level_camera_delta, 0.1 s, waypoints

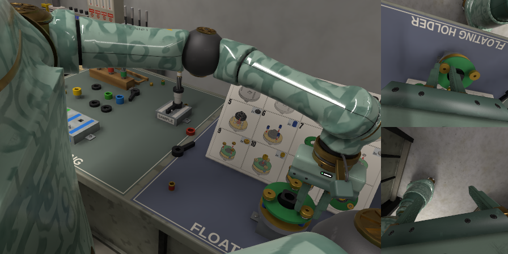R 140 302 -193, 0 100 0, 19 0 -98, 110. L 262 408 359, 0 100 0, -87 0 50, 24. Base. Camera 526, 5 55 83, 100 -8 0

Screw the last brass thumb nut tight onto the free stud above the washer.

R500500501 L499501500500552500476 B500500500
